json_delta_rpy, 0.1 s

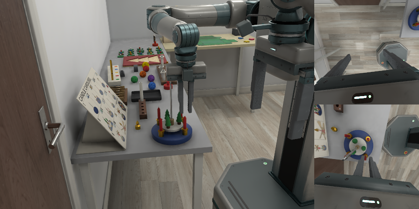R 495 79 122, 0 -1 -100, -99 16 0, 18. L 414 442 260, 0 0 -100, 0 -100 0, 128. Base. Camera 766 892 541, -18 -89 -42, -97 22 -4

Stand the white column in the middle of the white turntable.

{"right": {"position": {"x": -2.8, "y": -20.3, "z": 8.8}}}
